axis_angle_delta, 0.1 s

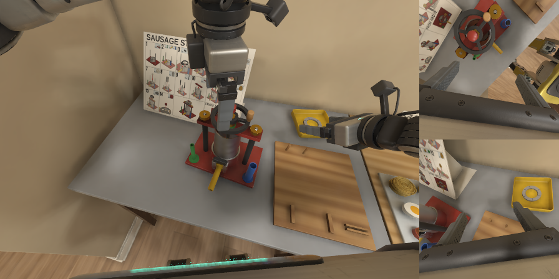R 402 -332 177, 73 17 -66, 24 -97 0, 89. L 359 -35 316, 1 0 -100, -100 -10 -1, 110. Base. Head -4 54. Camera 113 -5 528, 59 -4 -81, -7 -100 0

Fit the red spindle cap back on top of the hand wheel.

done
